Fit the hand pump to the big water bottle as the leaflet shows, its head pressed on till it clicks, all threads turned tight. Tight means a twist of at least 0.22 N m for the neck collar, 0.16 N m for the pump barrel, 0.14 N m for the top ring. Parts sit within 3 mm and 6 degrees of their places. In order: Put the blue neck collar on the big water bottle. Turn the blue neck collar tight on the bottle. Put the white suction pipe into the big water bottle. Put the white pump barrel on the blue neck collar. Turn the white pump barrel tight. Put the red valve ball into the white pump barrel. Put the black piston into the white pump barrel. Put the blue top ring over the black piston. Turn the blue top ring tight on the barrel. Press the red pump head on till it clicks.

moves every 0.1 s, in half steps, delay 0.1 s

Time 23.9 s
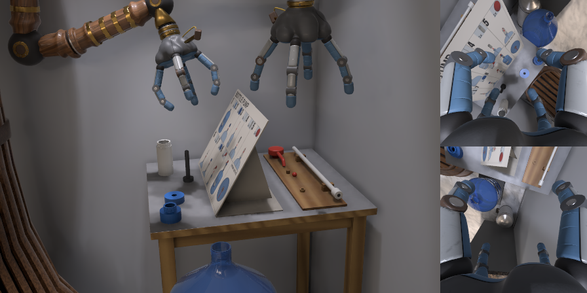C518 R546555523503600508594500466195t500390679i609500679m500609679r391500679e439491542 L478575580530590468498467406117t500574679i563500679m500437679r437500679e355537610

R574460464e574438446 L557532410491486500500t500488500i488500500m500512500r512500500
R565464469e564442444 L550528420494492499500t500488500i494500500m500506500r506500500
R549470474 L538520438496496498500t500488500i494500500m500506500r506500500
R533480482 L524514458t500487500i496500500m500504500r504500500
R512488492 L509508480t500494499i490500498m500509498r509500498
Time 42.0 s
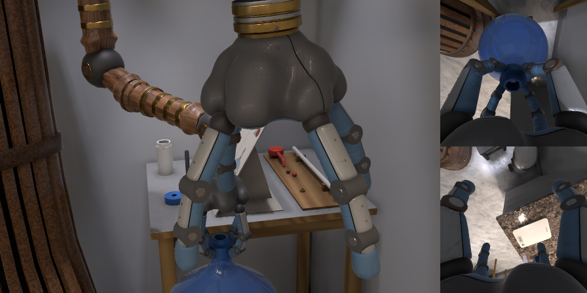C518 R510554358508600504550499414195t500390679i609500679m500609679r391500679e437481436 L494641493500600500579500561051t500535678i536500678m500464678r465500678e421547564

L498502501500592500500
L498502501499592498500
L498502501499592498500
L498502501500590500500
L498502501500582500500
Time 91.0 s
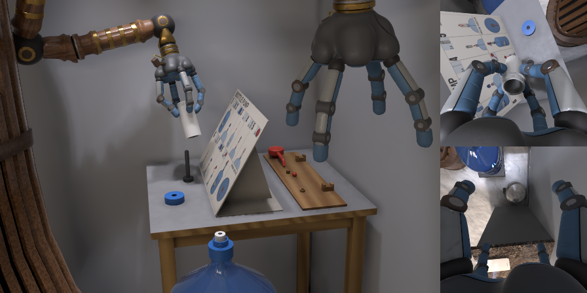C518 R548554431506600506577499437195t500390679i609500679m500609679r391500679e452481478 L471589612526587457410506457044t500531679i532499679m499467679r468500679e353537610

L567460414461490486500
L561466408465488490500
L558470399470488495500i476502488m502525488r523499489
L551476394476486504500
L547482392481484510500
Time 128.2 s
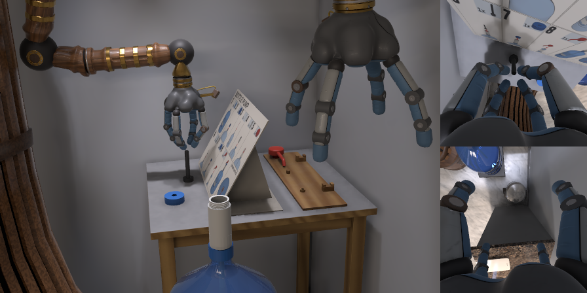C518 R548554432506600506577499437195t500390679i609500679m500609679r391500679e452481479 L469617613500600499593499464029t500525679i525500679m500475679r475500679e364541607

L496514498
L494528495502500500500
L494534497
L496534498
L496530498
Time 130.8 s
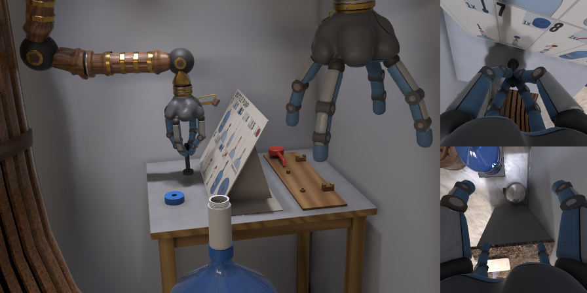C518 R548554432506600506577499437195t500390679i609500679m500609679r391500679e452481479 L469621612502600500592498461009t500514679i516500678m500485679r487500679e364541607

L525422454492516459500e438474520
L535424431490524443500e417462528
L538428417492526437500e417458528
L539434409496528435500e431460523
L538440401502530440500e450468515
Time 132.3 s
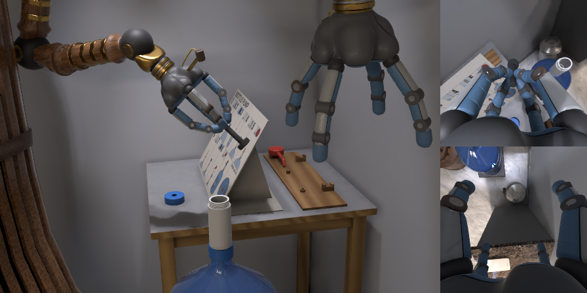C518 R548554431507600506577499437195t500390679i609500679m500609679r391500679e452481479 L496580533569571483505473404008t500514679i516500678m500485679r487500679e359540606

L501500408531530533500
L498504413529530535500
L496508419526528541500
L494512421524528545500
L493514425521530548500
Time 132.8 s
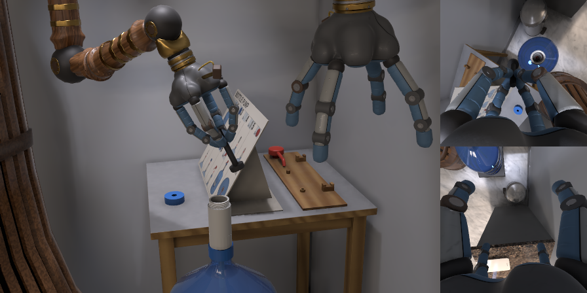C518 R548554431507600506577499437195t500390679i609500679m500609679r391500679e452481479 L496582508538592491481498402008t500514679i516500678m500485679r487500679e393547585

L493522429519530552500
L492524441516524546500
L493518465507514529500
L493510487501506514500
L494502499499502506500
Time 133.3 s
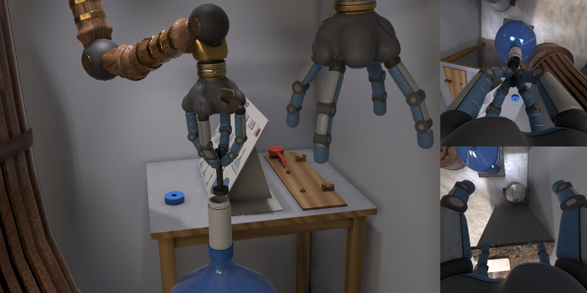C518 R548554431506600506577499437195t500390679i609500679m500609679r391500679e452482479 L493588493501600501460501408008t500514679i516500678m500485679r487500679e420542565

hold
hold
hold
hold
L498506500498500500500
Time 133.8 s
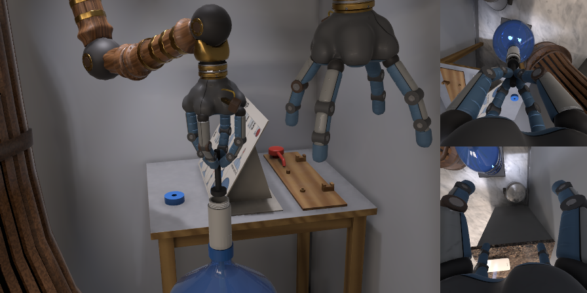C518 R548554431506600506577499437195t500390679i609500679m500609679r391500679e452481479 L493588493500600500460500408008t500514679i516500678m500485679r487500679e420542565

L498512500
L498514502
L498514500498500500500
L498520500
L498530500
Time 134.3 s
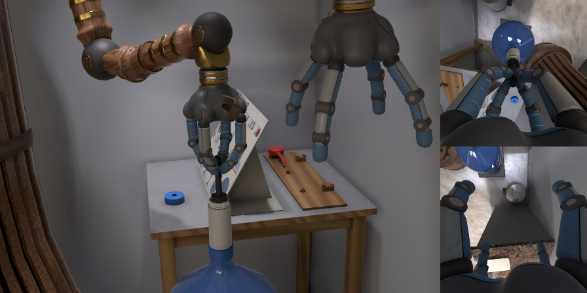C518 R548554431506600506577499437195t500390679i609500679m500609679r391500679e452482479 L493592493500600499460499408008t500514679i516500678m500485679r487500679e420542565

L498544500
L498552502
L498544502
L498528500
L496514500
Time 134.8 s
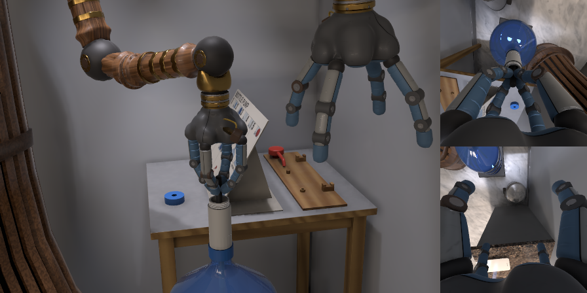C518 R548554431506600506577499437195t500390679i609500679m500609679r391500679e452482479 L493604493500600499460499408008t500514679i516500678m500485679r487500679e418543566

L496506502t500491495m499512494r511501494
L498502502
L498500500
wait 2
Lt500493497i492500496m500509496r508500496
L498494502t500498499i497500499m500503499r503500499
L498476502t500501500i501500500m500499500r499500500
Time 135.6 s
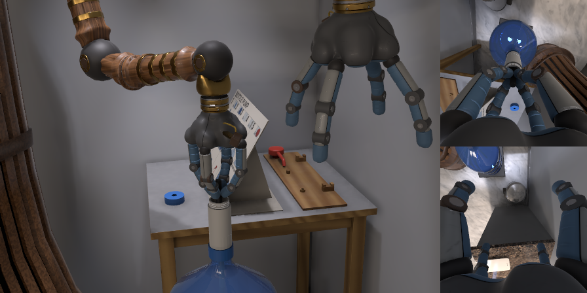C518 R548554431506600506577499437195t500390679i609500679m500609679r391500679e452481479 L493606493500600499460499408008t500514679i516500678m500485679r487501679e418543566

L498456502500498498500t500501500i501500500
L499450512495490489500t500502499i502500499m500498499r498500499
L502456524490478481500t500502499i502500499m500498499r498500499
L502472540481466470500t500506500i506500500m500494500r493500500
L501486552474458461500t500511500i511500500m500489500r488500500
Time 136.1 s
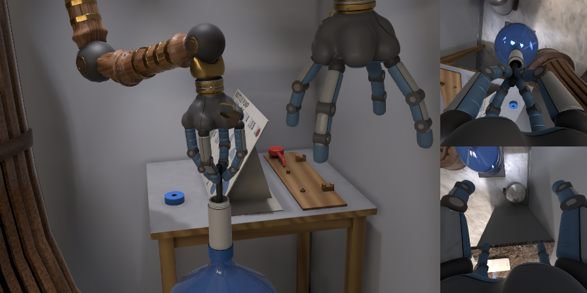C518 R548554431506600506577499437195t500390679i609500679m500609679r391500679e452482479 L494596496508600495468498405014t500517678i518500678m500483679r485501678e413544570

L498496562470456459500t500515501i516500501m500485501r484500501
L498502564466458460500t500517500i518500501m500483500r482500501
L498506564464460462500t500518500i519500501m500481500r481500501
L495512570461462466500t500515500i515500500m500484500r484500500
L488518577459462470500t500509500i508500500
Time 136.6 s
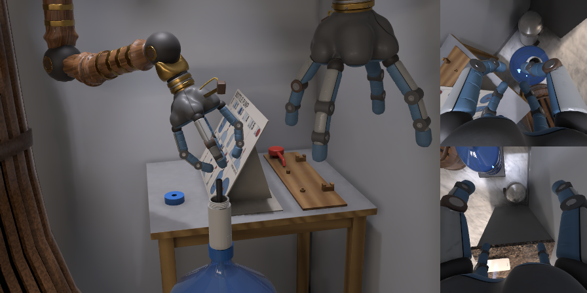C518 R548554431506600506577499437195t500390679i609500679m500609679r391500679e452481479 L495594511547586479503474403054t500538679i538500679m500464679r464501679e383546593

L484524585456462474500
L475532594457464484500
L466542603460468496500
L460550603467472505500e422466512
L454554596477474512500e430472479
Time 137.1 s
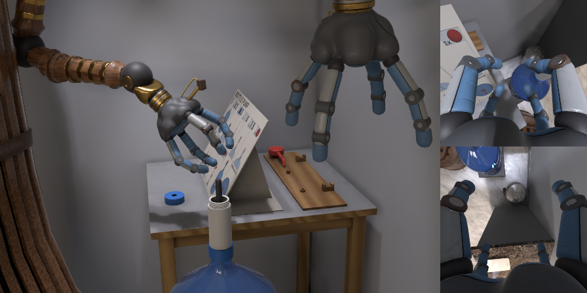C518 R548554431506600506577499437195t500390679i609500679m500609679r391500679e452481479 L491601535569566470527438426073t500547679i546500679m500453679r454501679e352537607

L449556587489478525500e448482461
L446558579498482538500
L445562571507486549500
L443564565517488556500
L446562557522490560500
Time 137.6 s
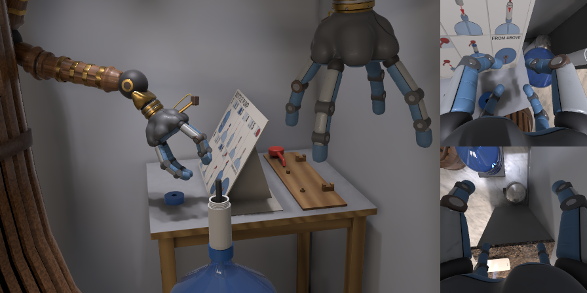C518 R548554431507600506577499437195t500390679i609500679m500609679r391500679e452481478 L476618559554581476557444440074t500547679i546500679m500453679r454501679e341533602

L447560545524492561500e573536477
L454554536525496555500
L461546526521498548500
L474532516515498534500
L487518507508500517500
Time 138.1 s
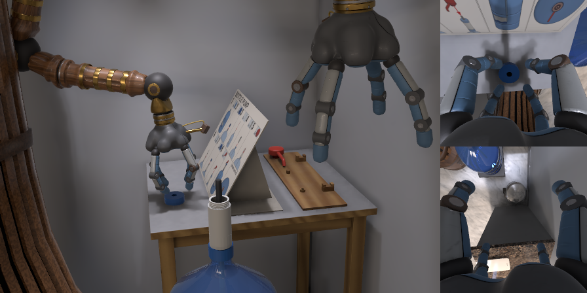C518 R548554431506600506577499437195t500390679i609500679m500609679r391500679e452481479 L461635572508600496579491439074t500547679i546500679m500453679r454501679e356540596

L494506501
L496500500502500502500
L498498500
hold
L500500500
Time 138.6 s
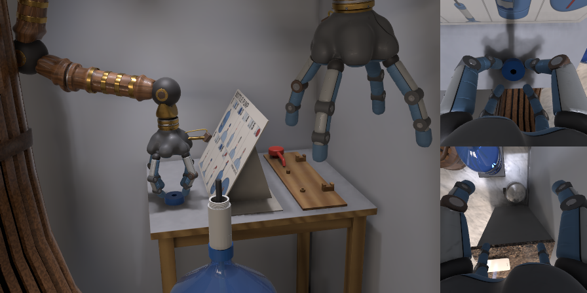C518 R548554432506600506577499437195t500390679i609500679m500609679r391500679e452481479 L459638573500600499579500439074t500547679i546500679m500453679r454501679e360542595

L498510500502500500500
L498518500
L498522500
L498522500
L498520500
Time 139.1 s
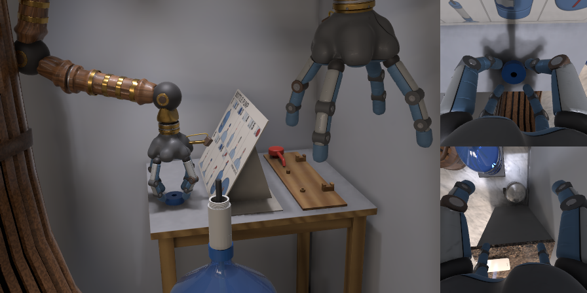C518 R548554431506600506577499437195t500390679i609500679m500609679r391500679e452481479 L460642574500600500579500439074t500547679i546500679m500453679r454501679e361542594

L498514500
hold
hold
Lt500499500m500501500
Lt500495500i495500500m500505500r505499500
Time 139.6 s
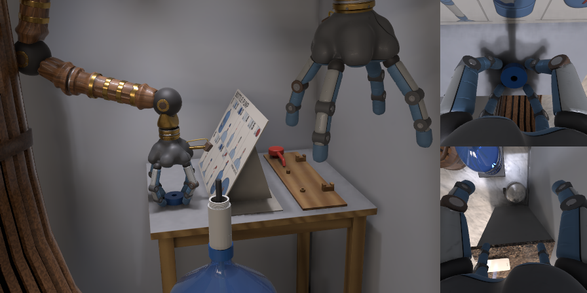C518 R548554431506600506577499437195t500390679i609500679m500609679r391500679e452481479 L459645574500600500579500439073t500547679i546500679m500453679r454501679e362542594

L498500498500502500500
Lt500495500i495500500m500505500r505500500
L500498500t500495500i495500500m500505500r505500500
L498498500500502500500t500495500i495500500m500505500r505500500
L498498500t500495500i495500500m500505500r505500500
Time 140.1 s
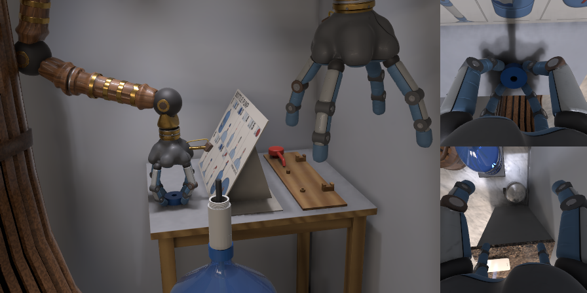C518 R548554431506600506577499437195t500390679i609500679m500609679r391500679e452481479 L460645574500600500578500438060t500539679i540500679m500460679r460500679e362542594

Lt500495500i495500500m500505500r505500500
L498494500t500499500i499500500m500501500r501500500
L498474500t500494497i491500496m500510496r509500496
L500452498502504498500t500488494i482500492m500519492r518500492
L517436496505514488500t500483492i476500488m500524488r524500488
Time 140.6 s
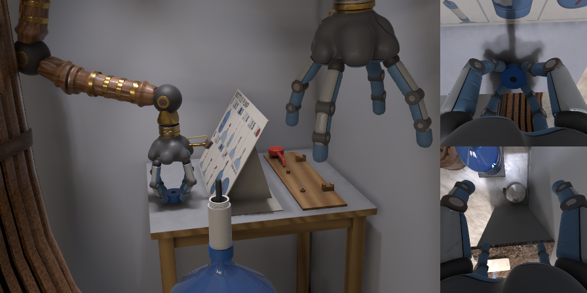C518 R548554431506600506577499437195t500390679i609500679m500609679r391500679e452481479 L460641574500600500578500437053t500536679i537500679m500463679r464500679e362542594

L533426491510524477500i477500489r523500489e488494521
L552420485519534466500t500485493m500523489r522500490
L566416478526544458500m500522490
L571416471531546455500
L572416465535544455500
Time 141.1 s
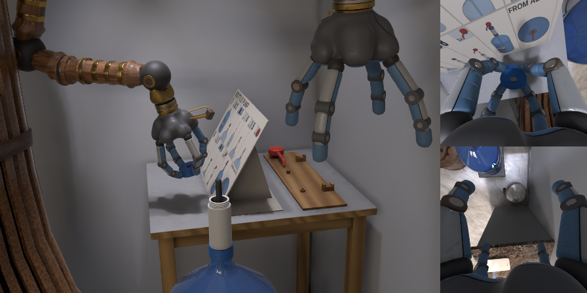C518 R548554431506600506577499437195t500390679i609500679m500609679r391500679e452481479 L474620570530595512554494416051t500535678i536500678m500464678r464500678e357540600

L572418461538542460500
L571418453540540462500e539510508
L568420446541536468500e550514499
L564424438541532476500
L559426429538530486500
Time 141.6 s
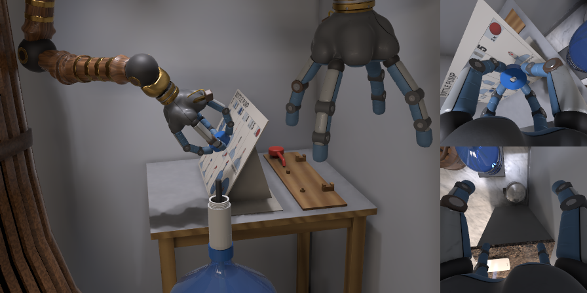C518 R548554431506600506577499437195t500390679i609500679m500609679r391500679e452481479 L496597558565571525519516403051t500535678i536500678m500464678r464500678e364542603

L552428419532528497500
L541438408528524505500
L528448398521522512500
L511460391511520527500
L497474387502518542500
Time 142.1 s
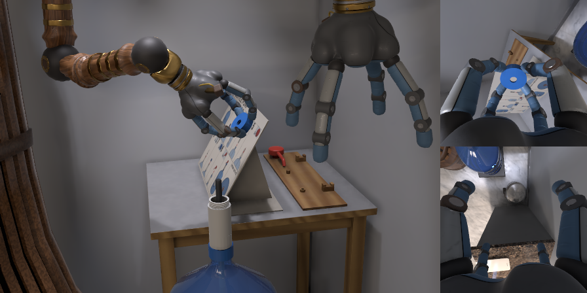C518 R548554431506600506577499437195t500390679i609500679m500609679r391500679e452481479 L508580533569568526494541409051t500535678i536500678m500464678r464500678e384547591

L485492388493514554500
L472508393486510561500
L465524404482508565500
L460534414478506562500
L459544430479504554500
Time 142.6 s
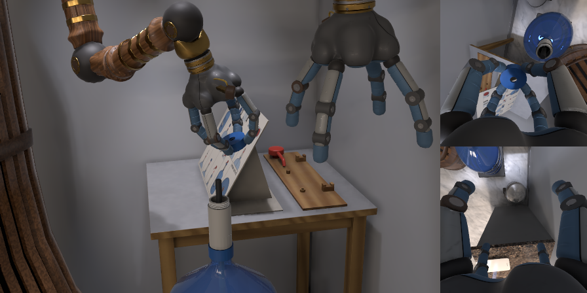C518 R548554431507600506577499437195t500390679i609500679m500609679r391500679e452481479 L501583504528595512466522408051t500535678i536500678m500464678r464500678e411545571

L463548446484502545500
L475540469489500529500
L487528489493498513500
L494516499
hold
